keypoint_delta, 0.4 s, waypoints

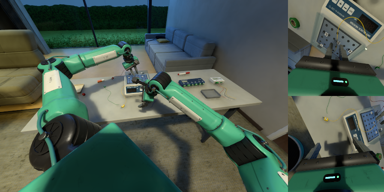R -17 391 425, -40 79 46, 8 -47 88, 110. L -70 380 687, 25 94 22, -83 33 -44, 22. Camera 514, 0 67 74, 100 0 0

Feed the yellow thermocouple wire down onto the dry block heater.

R500500500500500500501500500 L501503501501501500501501500
